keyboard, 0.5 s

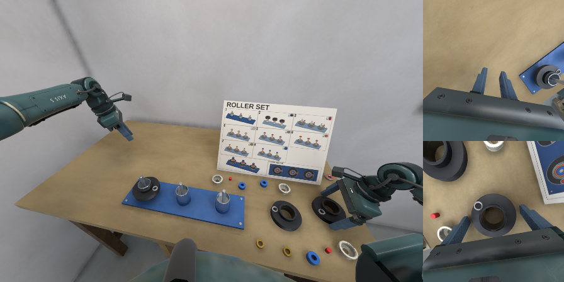R 399 472 236, -25 96 10, 36 0 93, 110. L -345 345 481, 24 96 13, 47 0 -88, 28. Base. Camera 491, 0 61 79, 100 0 0

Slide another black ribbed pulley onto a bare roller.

R> x49
